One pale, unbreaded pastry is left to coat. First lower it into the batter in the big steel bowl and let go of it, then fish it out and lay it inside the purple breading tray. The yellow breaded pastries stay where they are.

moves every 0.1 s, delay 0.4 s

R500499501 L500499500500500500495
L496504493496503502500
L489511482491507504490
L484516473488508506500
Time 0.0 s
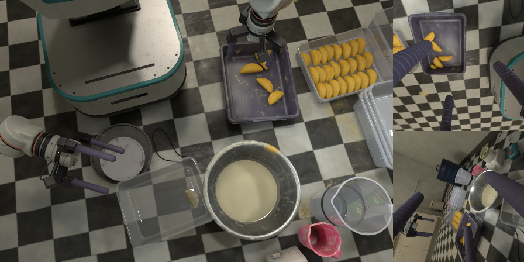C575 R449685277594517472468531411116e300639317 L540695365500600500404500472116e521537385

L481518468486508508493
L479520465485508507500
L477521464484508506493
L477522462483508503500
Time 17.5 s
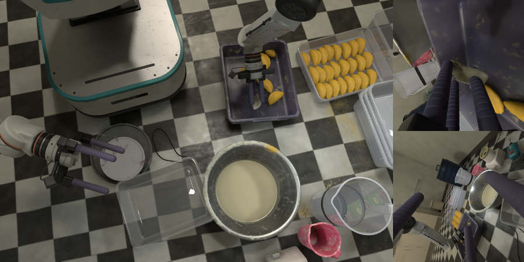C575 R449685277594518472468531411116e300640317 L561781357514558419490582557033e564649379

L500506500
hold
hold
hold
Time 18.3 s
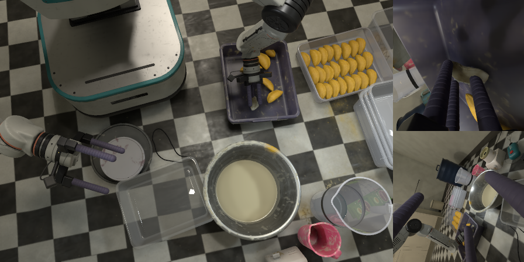C575 R449685277594518472468531411116e300640317 L562791358515558420489582557033e559661379

hold
L500499500499500500503
L500493500
L500483500500500500513
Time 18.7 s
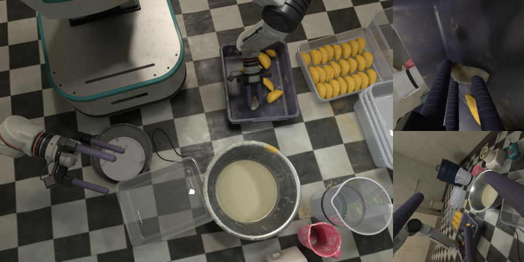C575 R449685277594518472468531411116e300640317 L562791358515558420489581557047e559661379

L501470500e515471502
L500460500500500500522e519462506
L500456500e519458508
L499457500e513461501
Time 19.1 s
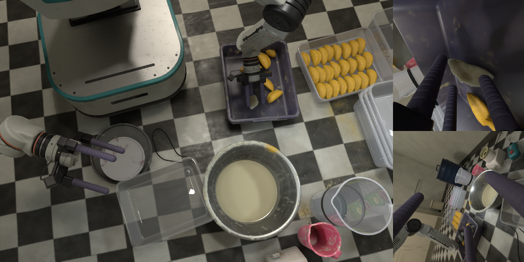C575 R449685277594518472468531411116e300640317 L562789358515557420489582556062e559661379

L499458500499501500524e503466484
L500456499e496468472
L501460499e497469479
L501477499
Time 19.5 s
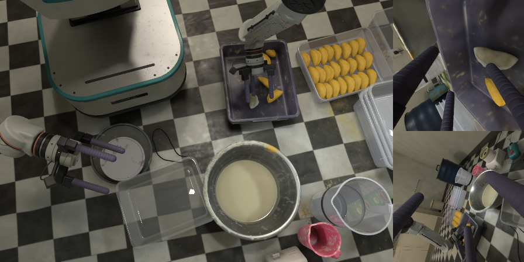C575 R449685277594517472468531411116e300640317 L562772358515558420489581557092e567645381

L500493500
L500499500
hold
hold
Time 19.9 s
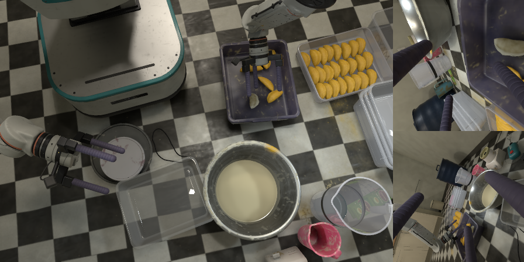C575 R449685277594517472468531411116e300640317 L562755358515558420490581557116e567630373

hold
hold
hold
hold
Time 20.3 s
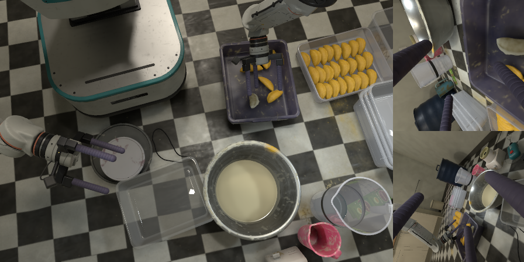C575 R449685277594518472468531411116e300640317 L562755358515558420490582557116e567628373

hold
hold
hold
hold
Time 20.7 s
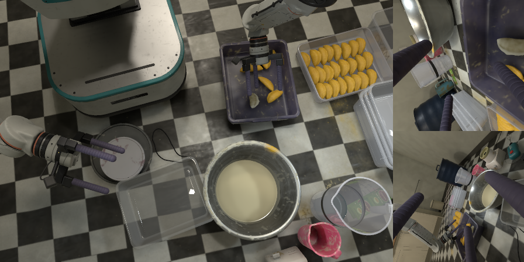C575 R449685277594518472468531411116e300640317 L562755358514557419490582557116e567628373

hold
hold
hold
hold
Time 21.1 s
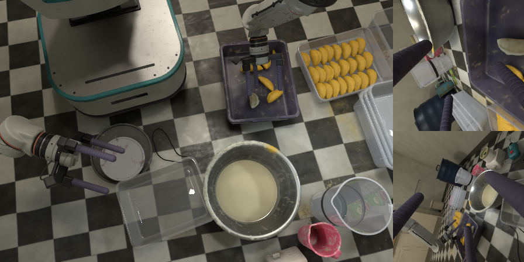C575 R449685277594518472468531411116e300640317 L562755358514557419490582557116e567628373

hold
hold
hold
hold
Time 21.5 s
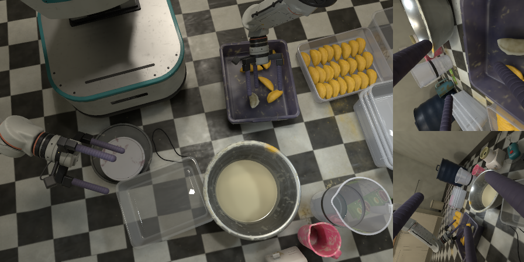C575 R449685277594518472468531411116e300640317 L562755358514558419490582557116e567628373

hold
hold
hold
hold
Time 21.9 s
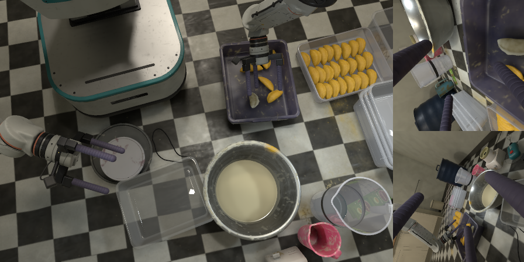C575 R449685277594518472468531411116e300640317 L562755358514558419490582557116e567628373

hold
hold
hold
hold
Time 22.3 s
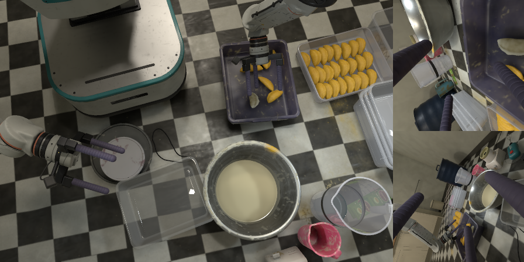C575 R449685277594518472468531411116e300640317 L562755358514558419490582557116e567628373

done
